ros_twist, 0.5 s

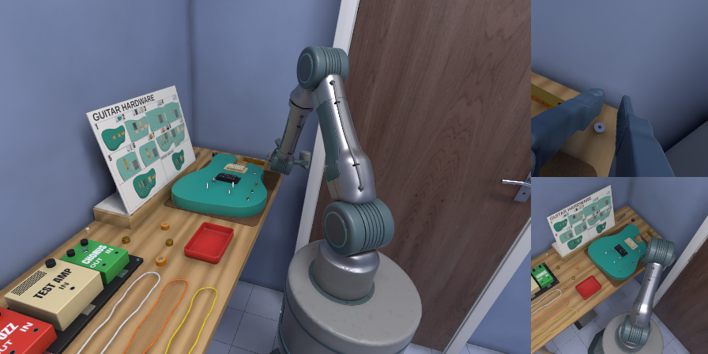R 365 -541 60, 23 -92 -31, -97 -26 4, 22. Base. Camera 85 601 575, 26 -84 -47, -94 -34 9

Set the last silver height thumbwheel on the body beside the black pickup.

twist: {linear: {x: -0.002, y: 0.000, z: -0.014}, angular: {x: -0.03, y: 0.04, z: 0.03}}
gripper: {position: 0.022}
cmd_vel: {linear: {x: 0.000, y: 0.000}, angular: {z: 0.000}}
